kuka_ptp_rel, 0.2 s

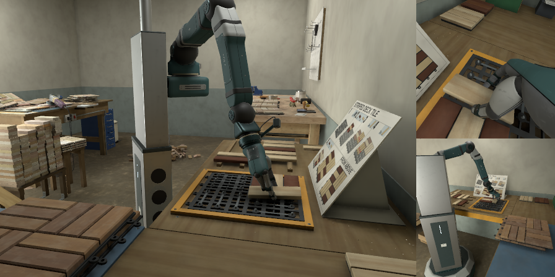R joints 88 64 97 -14 51, 121 -592 40, 48 -10 -87, -59 -77 -23, 26, tips 14 19 124, 15 75 125, 6 45 62. Torso joints 806. Base. Camera -356 -1254 366, 38 90 -22, 92 -39 0

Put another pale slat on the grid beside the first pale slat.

PTP_REL {A1 -0.05, A2 0.09, A3 -0.04, A4 -0.03, A5 0.23}
GRIP(10.9)
